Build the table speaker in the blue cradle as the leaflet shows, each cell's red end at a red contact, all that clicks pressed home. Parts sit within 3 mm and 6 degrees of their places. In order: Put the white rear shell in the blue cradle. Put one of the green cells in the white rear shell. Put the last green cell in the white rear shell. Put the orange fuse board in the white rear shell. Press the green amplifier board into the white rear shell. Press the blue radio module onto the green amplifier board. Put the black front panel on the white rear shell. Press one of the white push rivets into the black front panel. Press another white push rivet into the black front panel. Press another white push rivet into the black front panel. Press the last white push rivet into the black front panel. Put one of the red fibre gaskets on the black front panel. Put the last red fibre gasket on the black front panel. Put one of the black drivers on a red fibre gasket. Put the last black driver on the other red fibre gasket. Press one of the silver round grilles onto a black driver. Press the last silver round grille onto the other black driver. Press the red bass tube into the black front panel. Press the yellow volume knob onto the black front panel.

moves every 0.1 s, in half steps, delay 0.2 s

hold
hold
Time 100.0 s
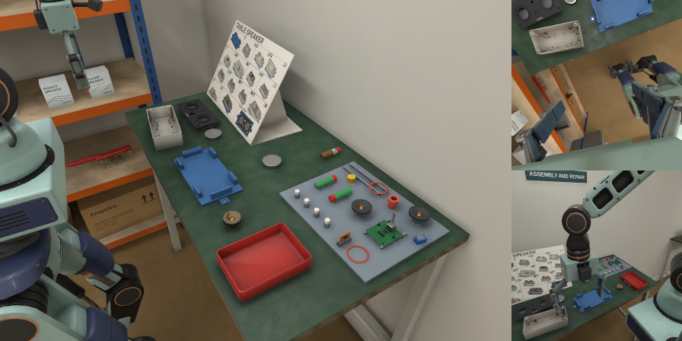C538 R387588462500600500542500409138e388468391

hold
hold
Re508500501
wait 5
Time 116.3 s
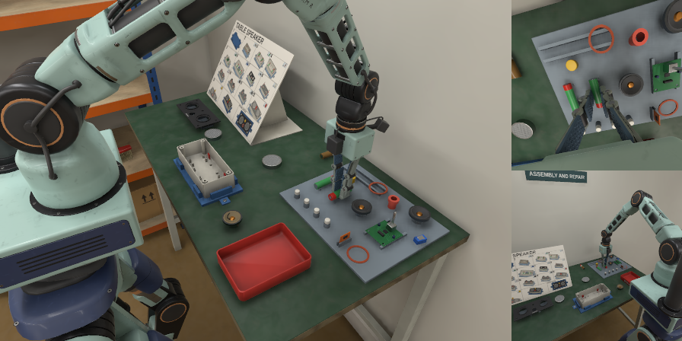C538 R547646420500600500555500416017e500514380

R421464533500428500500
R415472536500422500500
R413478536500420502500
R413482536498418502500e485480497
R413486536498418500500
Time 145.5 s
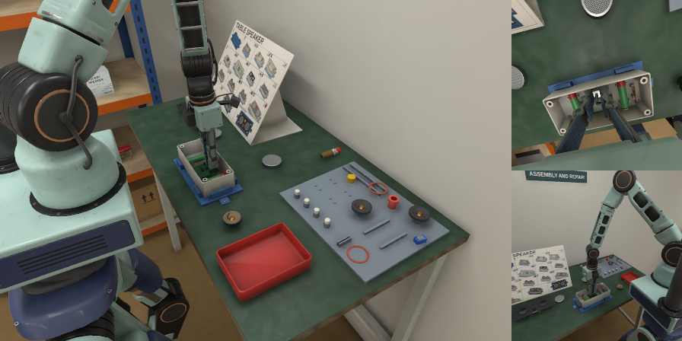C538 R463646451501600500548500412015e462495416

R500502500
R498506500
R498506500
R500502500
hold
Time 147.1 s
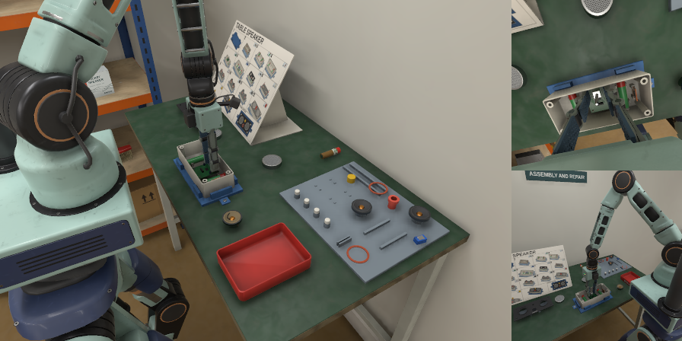C538 R463647451501600500548500412034e462496417

R500462498
R500438500
R504432499
R519440490500506500500
R550454475500520500500
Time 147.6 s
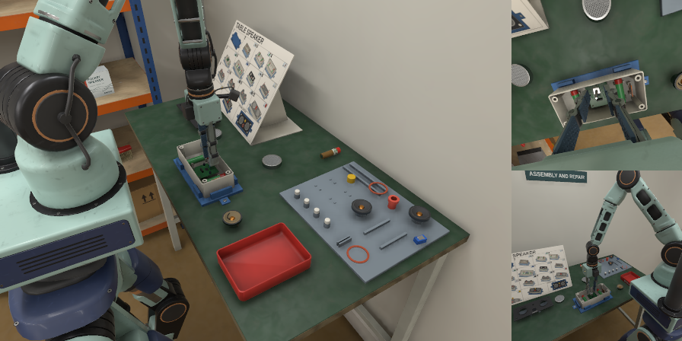C538 R463638451501600500548500412034e461489409

R580468457500534502500
R600482445498542502500
R609492441498546500500
R613498441500546500500
R615502438500546500500
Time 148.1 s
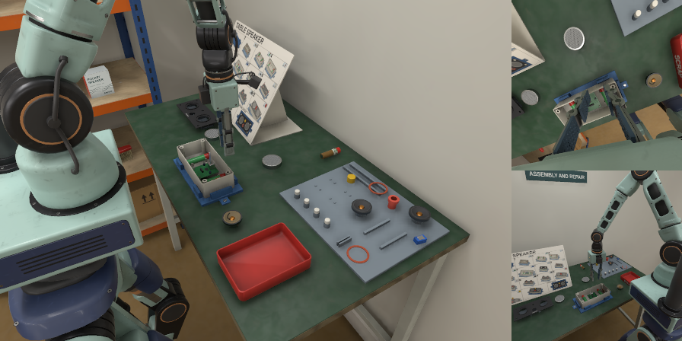C538 R482628440500600500522500403034e466484394

R614504436500548498500
R614506436500548498500
R613508439500546498500
R613510439500546498500e546528471
R613510439500548498500
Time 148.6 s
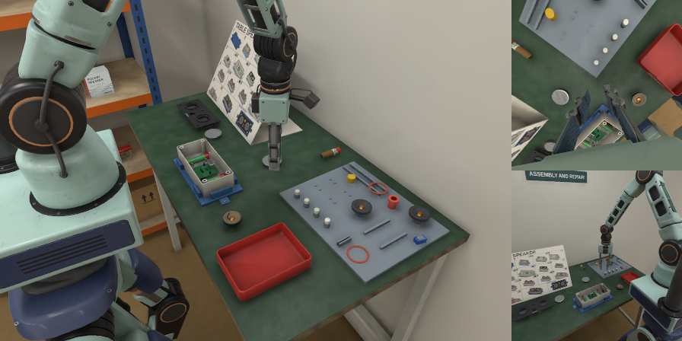C538 R513629423500600500478500403034e477489385

R613512439500548498500
R613514439500546498500
R611516439500546498500
R613516439500548498500
R613518441500546498500
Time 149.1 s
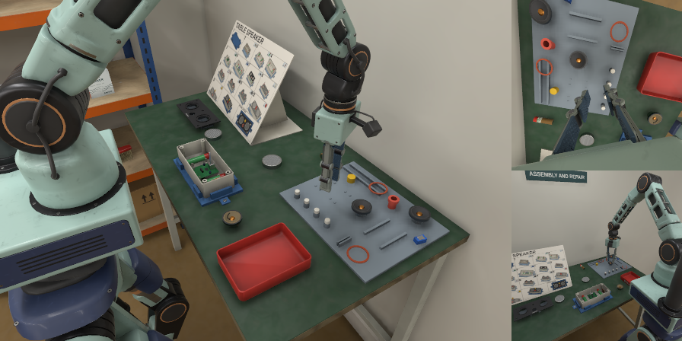C538 R544632406500600500438500422034e491500379

R613522439500546498500
R609524439500546498500e549578479
R603526442500544498500
R587526454500536498500
R559526469500524498500
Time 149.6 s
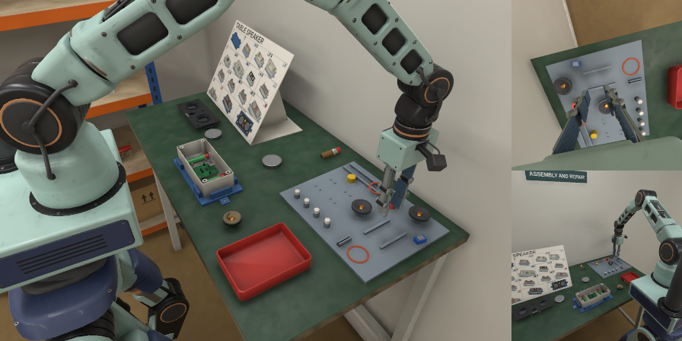C538 R574638389499600500410499456034e504521374

R534520484500512498500
R515510493
hold
R500500502500500498500
hold
